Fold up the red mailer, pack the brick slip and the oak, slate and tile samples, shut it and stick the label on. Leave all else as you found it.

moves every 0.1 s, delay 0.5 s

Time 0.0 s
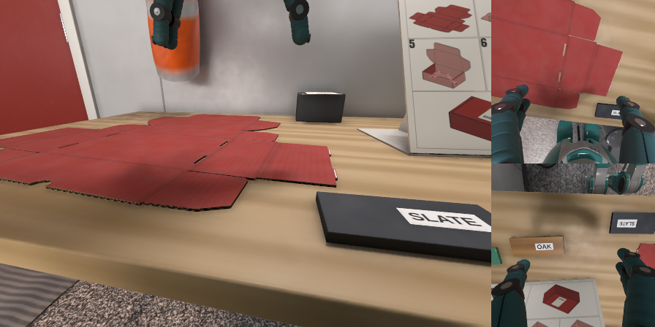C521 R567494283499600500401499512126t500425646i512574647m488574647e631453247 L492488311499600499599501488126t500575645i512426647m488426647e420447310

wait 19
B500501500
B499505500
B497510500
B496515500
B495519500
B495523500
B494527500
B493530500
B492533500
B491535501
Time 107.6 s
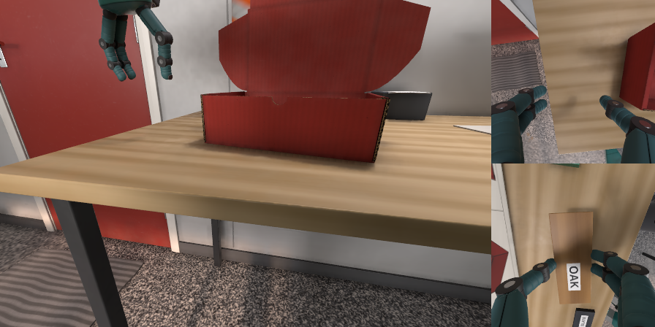C521 R645507288500600498506498400049t500467645i512533647m488533647e632442215 L450496350505599515593501463080t500549645i512452647m488452647e390459298

R447493515499470501500
R449496518499470501500
R449497520500469501500e496511547
R450498521500470501500
R450499522500470501500
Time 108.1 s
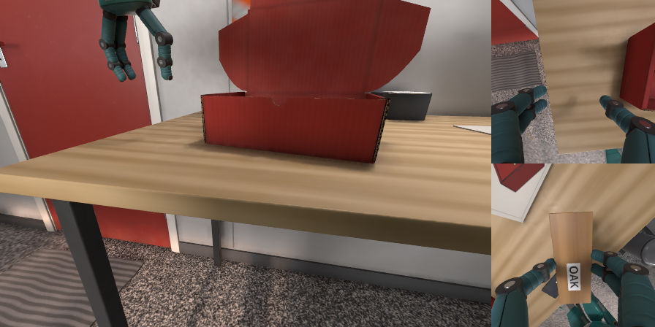C521 R616496291501600499557499418049t500467645i512533647m488533647e633442218 L450496350505599515593501463080t500549645i512452647m488452647e390459298

R449500523500469501500
R450500523500470500500
R450500523500470500500e473506549
R449500523501470501500e468505547
R449499523501470501500e466501542
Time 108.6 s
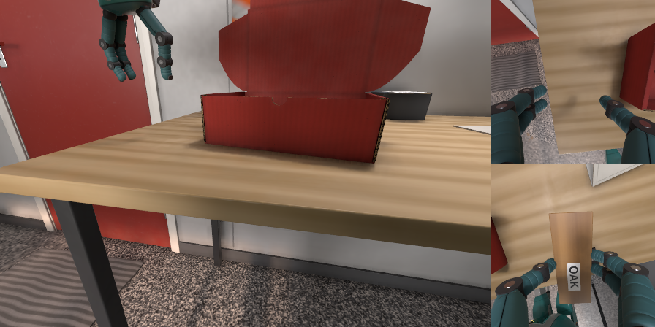C521 R590494299501600499591499458049t500467645i512533647m488533647e631448241 L450496350505599515593501463080t500549645i512452647m488452647e390459298

R450500523500469501500e462494538
R450500522500469501500
R449499522501470501500e457495532
R450499523501470500500e456491527
R451500523501470500500e455495524
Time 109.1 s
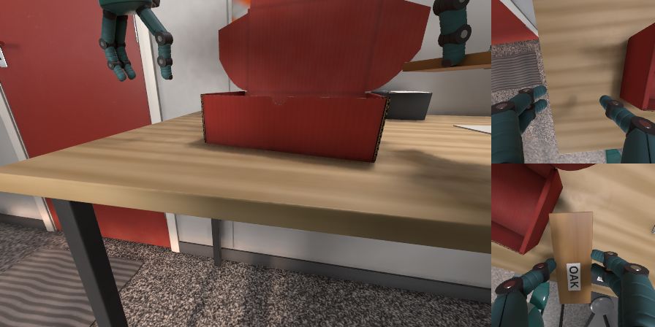C521 R559494313501600499598500522049t500467645i512533647m488533647e618453270 L450496350505599515593501463080t500549645i512452647m488452647e390459298

R453503522501471501500e454501522
R465514521501478501500
R479527519501485501500
R493534515500493500500
R501534511500498500500
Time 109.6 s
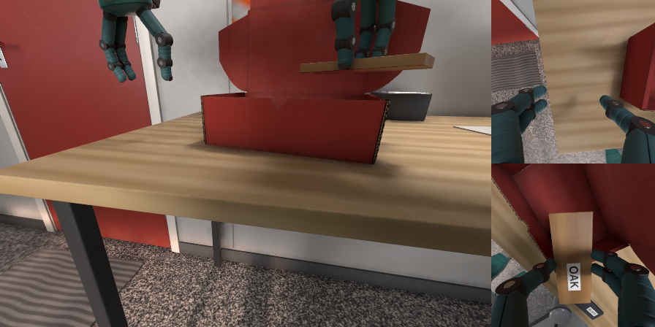C521 R531494325501600499569500572049t500467645i512533647m488533647e595451289 L450496350505599515593501463080t500549645i512452647m488452647e390459298

R504531507
R503529504
R502526502
R501522501
R500516501
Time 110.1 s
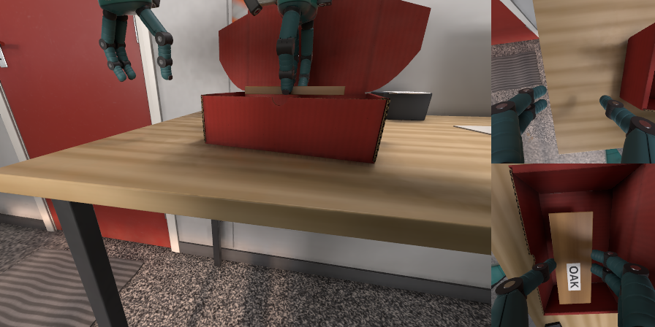C521 R515504336501600499539501592049t500467645i512533647m488533647e578456297 L450496350505599515593501463080t500549645i512452647m488452647e390459298

R500510500
hold
R500503500
R500503500500500500500
hold
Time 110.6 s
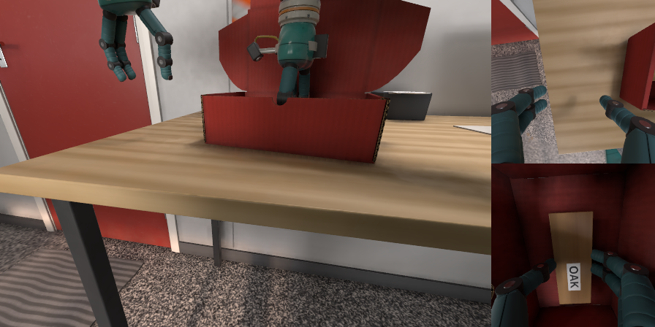C521 R516519338500600499539501592049t500467645i512533647m488533647e579464297 L450496350505599515593501463080t500549645i512452647m488452647e390459298

hold
R500500500500500500500
hold
hold
hold
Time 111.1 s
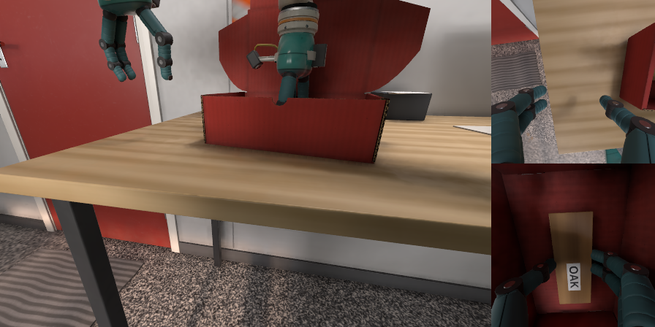C521 R516521338501600500539500592049t500467645i512533646m488533646e579465298 L450496350505599515593501463080t500549645i512452647m488452647e390459298

Rt500524493i500481496m500481496
Rt500510498i500492499m500492499
Rt500499500i500501500m500501500
Rt500498500i500502500m500502500
Rt500498500i500503500m500503500
Rt500497500i500504500m500504500
Rt500490500i500509500m500511500
Rt500487500i500512500m500516500
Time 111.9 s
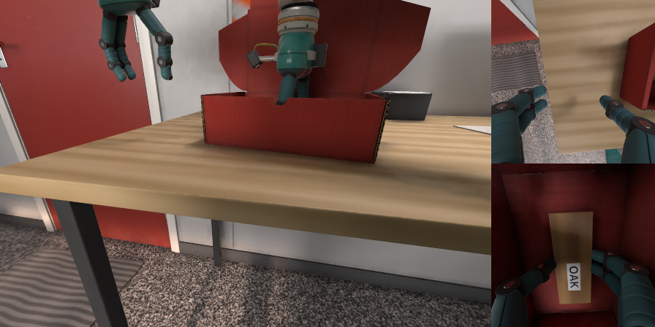C521 R516521338501600500539499592050t500467645i512533647m488533647e579465297 L450496350505599515593501463080t500549645i512452647m488452647e390459298

Rt500490500m500515499
Rm500511499
Rm500502500
R500496500499500500500m500497500
R500490500m500495500
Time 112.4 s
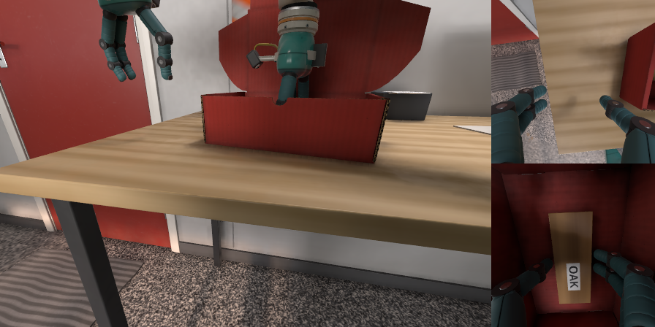C521 R516521338501600500539499592066t500458645i512541647m488541647e579465297 L450496350505599515593501463080t500549645i512452647m488452647e390459298

R499476498
R498461494
R498451489
R502450485
R518463480
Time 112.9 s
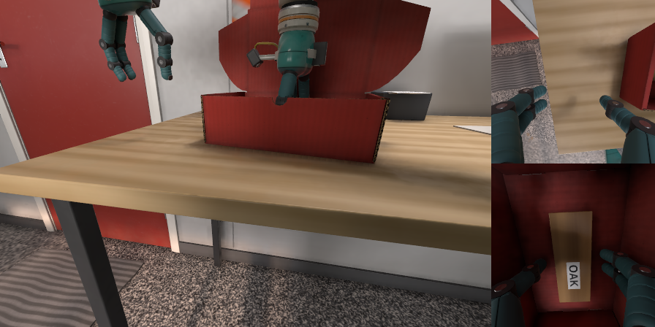C521 R516520338501600499539500592081t500451645i512548647m488551646e579465297 L450496350505599515593501463080t500549645i512452647m488452647e390459298

R537481477
R549494476
R552499476
R551500476
R551500476e544497465
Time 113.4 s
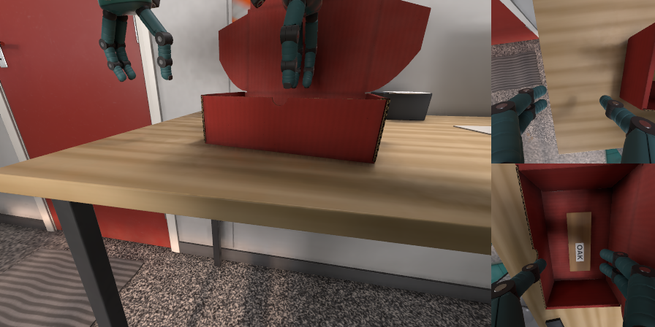C521 R517497333501600500538500592080t500451645i512548647m488548646e580454296 L450496350505599515593501463080t500549645i512452647m488452647e390459298

R551500477
R549500477
R541500480
R531500486
R517500492
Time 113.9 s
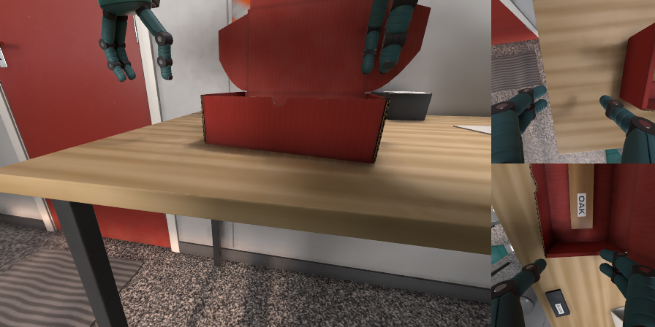C521 R544494320500600500539500592080t500451645i512548647m488548646e604453284 L450496350505599515593501463080t500549645i512452647m488452647e390459298

hold
R500500500
hold
hold
R500497500e500498500 L500497500e501498500
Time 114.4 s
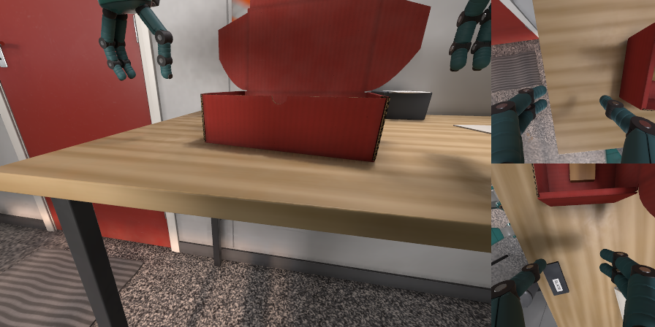C521 R566494310500600500539500592080t500451645i512548647m488548646e622451264 L450495350505599515593501463080t500549645i512452647m488452647e390459298

R500492500e500498501 L500492500e501496500
R500486500501500500500e499497502 L500486500e502491500
R500481500e498494503 L500480500e502487500
R500477500e497491503 L500476500e503485499
R500476500e497487502 L500476500501500500500e503483499
R501476501e498484501 L500476500e502480498
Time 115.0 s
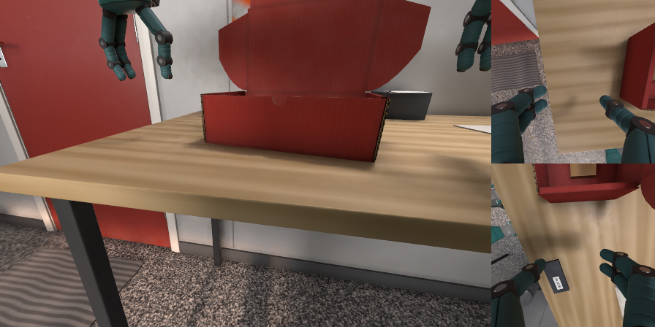C521 R566494309500600499539501592080t500451645i512548647m488548646e623451263 L450495350505599515593501463080t500549645i512452647m488452647e390459298

R500477500e497482500 L500477500e502478498
R500481500501500500500e498484499 L500481500e502481498
R500480500e498484499 L500479500e502481498
R500480500e498483499 L500480500e502480497
R500479499e497481499 L500479500e502479497
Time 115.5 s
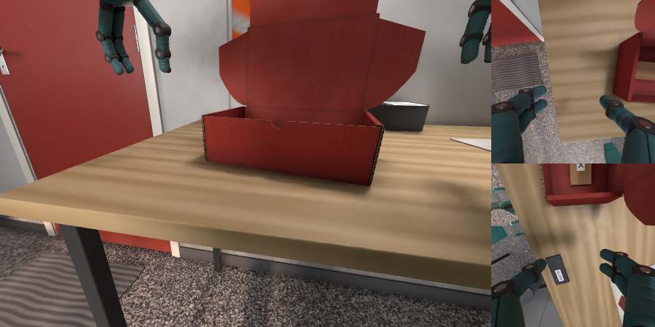C521 R566492309500600500539500592080t500451645i512548647m488548646e622456263 L450493349505599516593501463080t500549645i512452647m488452647e392460297

R500479500e497481498 L500479500e502479496
R500480500e497480497 L500480499501500500500e501478495
R500479500e497478496 L500478500e502475494
R500477499501500499500e496477495 L500477500e503474494
R500478500e496477495 L500479500e504474493
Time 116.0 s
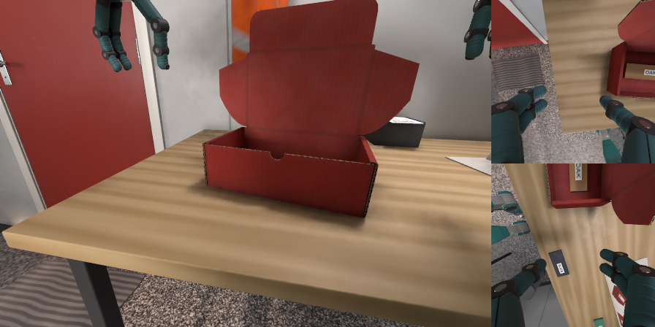C521 R566491307500600501539499592080t500451645i512548647m488548646e620458261 L450492348505599516593501463080t500549645i512452647m488452647e393461294

R500479500500500500500e495478494 L500479500e504474493
R500483500e495481494 L500483500499500500500e505477493
R500490500499500500500e495484493 L500491501e506481492
R500497501499500500500e495490494 L500499501499500500500e505488493
R500502502499500500500 L500503501499500500500
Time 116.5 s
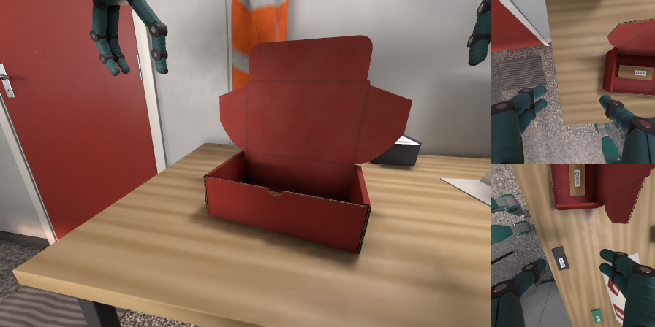C521 R566493305501600501539498592080t500451645i512548647m488548646e618460257 L449494346505598517593501463080t500549645i512452647m488452647e394462290

L500506500
R500500500
hold
hold
hold
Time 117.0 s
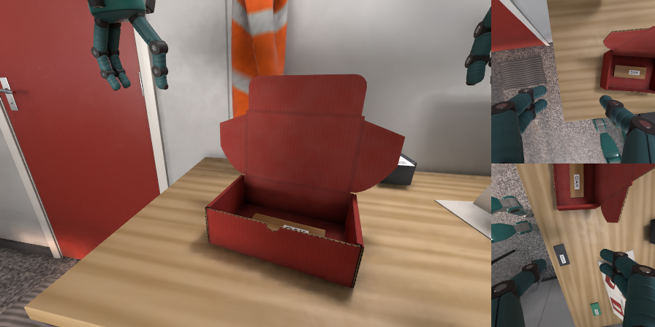C521 R566500304501600501539499592080t500451645i512548647m488548646e615465253 L449501345505599516593501464080t500549645i512452647m488452647e396464284

B500498502
B500496504
R501499500 B499493507
B499490509
B499487512
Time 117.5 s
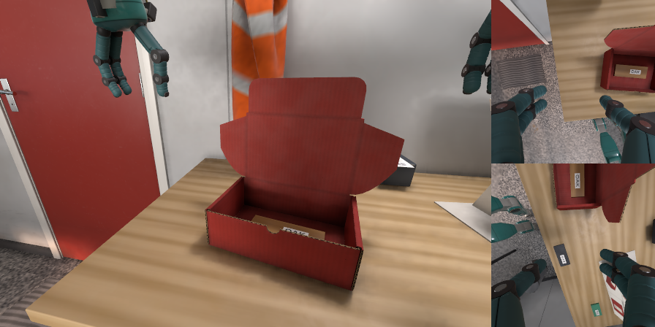C521 R566501304501600500539500592080t500451645i512548647m488548646e615466253 L449503345505599515593501463080t500549645i512452647m488452647e397465285

B498485514
B498482517
B498480519
B498478521
B498476523
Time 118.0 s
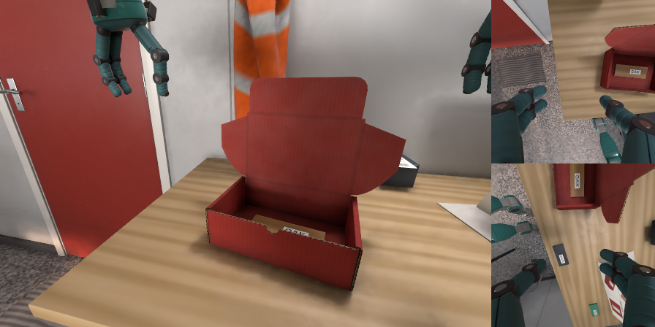C521 R566501304501600500539500592080t500451645i512548647m488548646e615466253 L449502345505599515593500463080t500549645i512452647m488452647e397465284

B498473525
B498471527
B497469529
B497468531
B497467532
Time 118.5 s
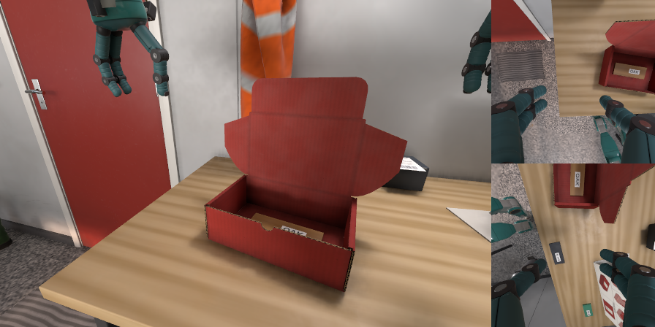C521 R566501304501600500539500592080t500451645i512548647m488548646e616466254 L449502345505599515593501463080t500549645i512452647m488452647e397465283

B498466533
B497464534
B497463535
B497462536
L500499500 B497461536
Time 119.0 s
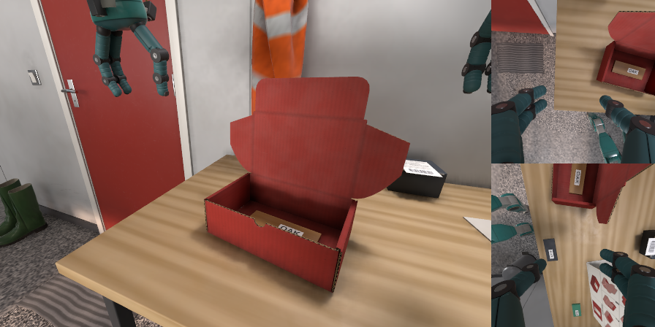C521 R566501304501600500539500592080t500451645i512548647m488548646e615466253 L449502345505599515593501463080t500549645i512452647m488452647e396465284

B497461537
B497461537
B497461538
B497461537
B497461536
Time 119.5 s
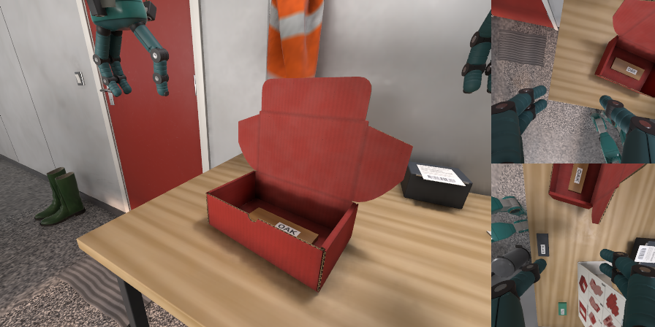C521 R566501304501600500539500592080t500451645i512548647m488548646e615466253 L449502345505599515593501463080t500549645i512452647m488452647e396465285

B497462536
B498463536
B498464535
B497464534
B497465533
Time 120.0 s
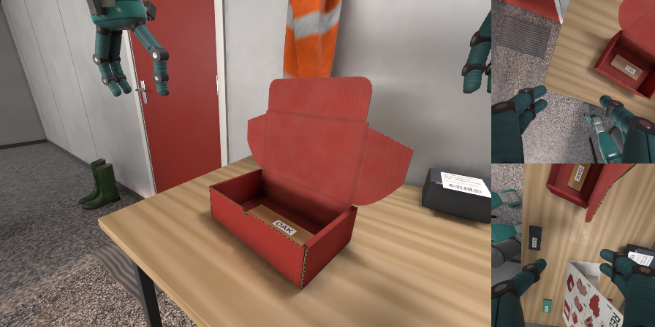C521 R566501304501600500539500592080t500451645i512548647m488548646e615466253 L449502345505599515593501463080t500549645i512452647m488452647e396465285

B497467531
B497468530
B498470528
B498472527
B498474525
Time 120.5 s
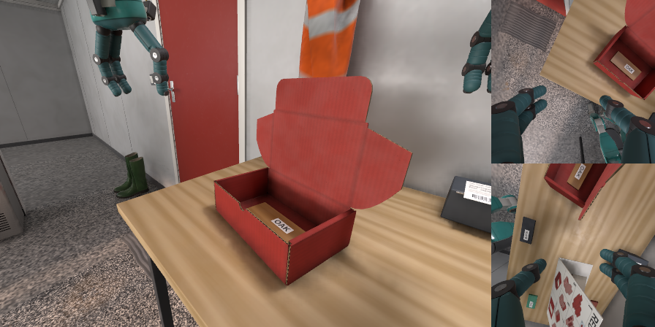C521 R566501304501600500539500592080t500451645i512548647m488548646e615466253 L449502345505599515593500463080t500549645i512452647m488452647e397465284

B498476523
B498478521
B498481518
B498483516
B498486514
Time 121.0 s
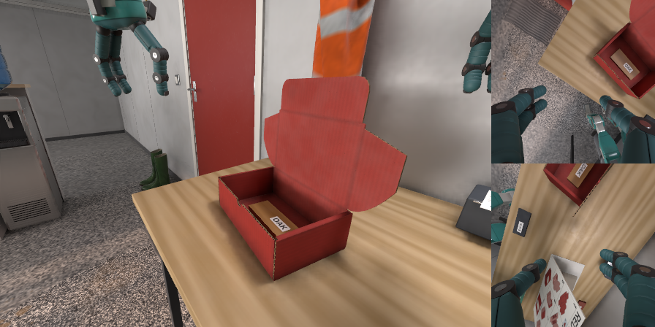C521 R566501304501600500539500592080t500451645i512548647m488548646e615466253 L449502345505599515593501463080t500549645i512452647m488452647e396465284

B499489511
B499491508
B499493506
B500496504
hold
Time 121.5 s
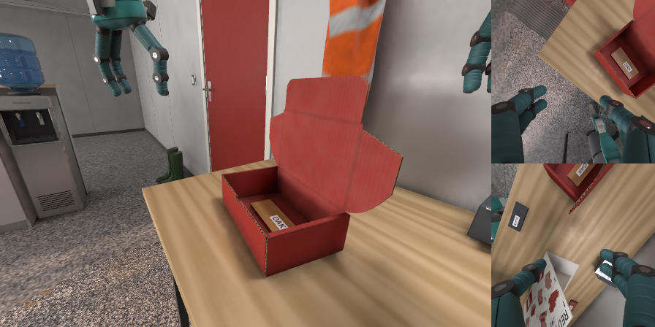C521 R566501304501600500539500592080t500451645i512548647m488548646e615466253 L449502345505599515593501463080t500549645i512452647m488452647e396465284

hold
hold
hold
hold
hold
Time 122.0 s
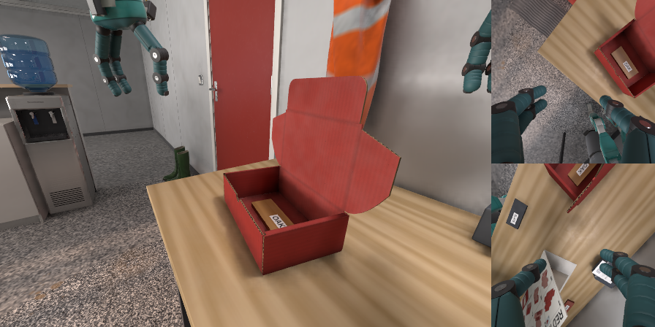C521 R566501304501600500539500592080t500451645i512548647m488548646e615466253 L449502345505599515593501463080t500549645i512452647m488452647e396465285

hold
R506502501500508500500i500499500m500498500e503495496 L507505491499497500500t500502500i500498500m500498500
R513504502500517500500t500504500i500497500m500496500e507489490 L516511479499494499500
R520505503500525500500t500501500i500499500m500499500e509484486 L526517468498491499500
R525507504500532501500e510488485 L532521460497487499500
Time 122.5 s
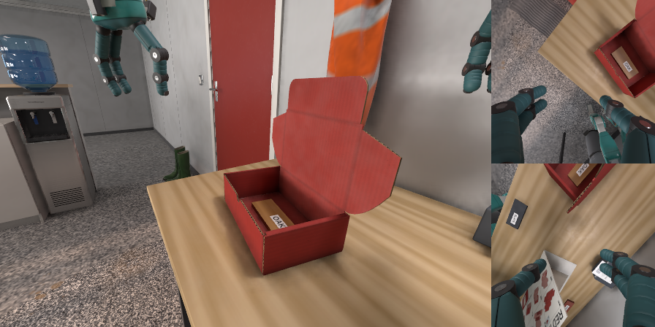C521 R566501304501600500539500592080t500451645i512548647m488548646e615466253 L449502345505599515593501463080t500549645i512452647m488452647e396465284

R529508504501536501500 L535525456497486499500
R529509504500537500500 L535525455497486499500
R528508505500536500500 L535523455496486499500
R528508504500536500500 L535524456496486499500
R529509503500536500500 L535524457497486499500
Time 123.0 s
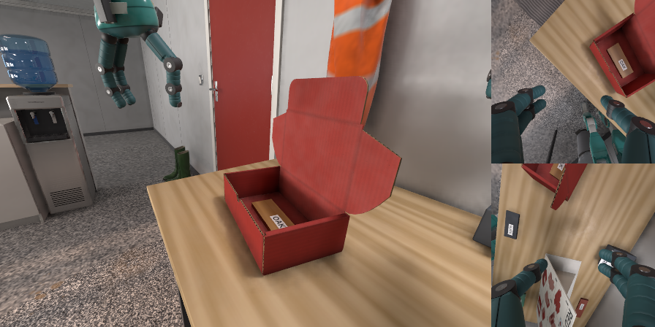C521 R572503305501600499564500577077t500453645i512546647m488546646e618461249 L458508334504599513597499474083t500551646i512451647m488451647e396467284

R530509501501536500500 L535524455497486499500
R529510499501535500500 L535523456497486499500
R531511496500536500500 L535524455496486499500
R532512492500536500500 L535524456497486500500
R533513488500537500500 L535524455497486500500
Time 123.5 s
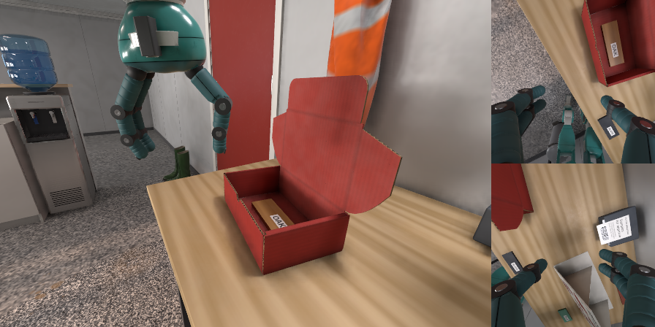C521 R588507308500600499599500517077t500452645i512547647m488546646e622461243 L477521309502600509600498501083t500551646i512451647m488451647e403475288

R534515483500536500500 L534523456497486500500
R536516478500536500500 L535524455497486500500e544518498
R538518471500535500500 L535524455497486500500e546508498
R539520464500535500500 L533523458498487500500e545508495
R539522460500534500500 L527519466498489500500
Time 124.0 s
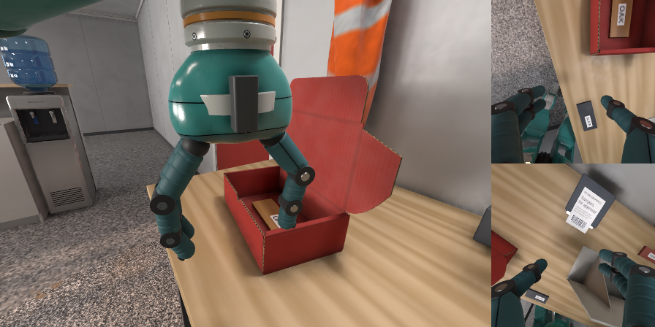C521 R605513305500600500587500450078t500452645i512547647m488546646e627461235 L496534285501600505596498527083t500551646i512451647m488451647e421485292

R539521458500532500500 L520512475498492500500
R539522456500531500500 L510507487499496500500
R539521457500531500500
R539522457500532500500 L500500500
R539522457500532500500
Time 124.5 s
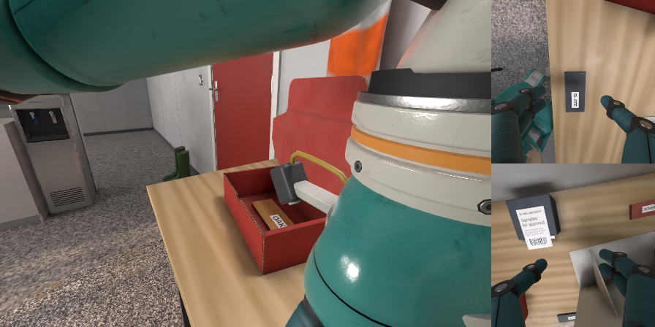C521 R626524290500600499536500407078t500452645i512547647m488547646e632459218 L515547261499600501586500550083t500551646i512451647m488451647e445494292

R540522456500532500500
R539522457500531500500
R540522456500531500500
R538520459500530500500
R531516467500524500500
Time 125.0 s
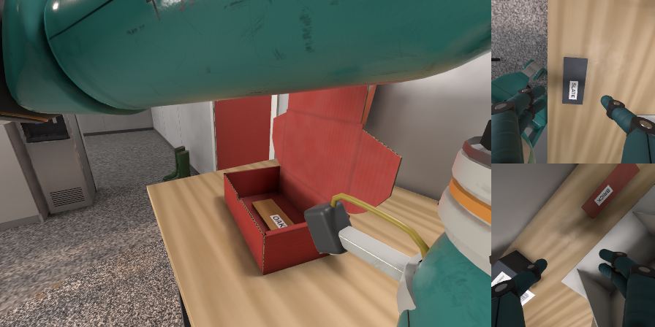C521 R648536266500600499476499403078t500452645i512547647m488547646e632450199 L519550256499600500583501555083t500551646i512451647m488451647e453497289

R522512476500517500500
R511507487500509500500
hold
R500500500
hold
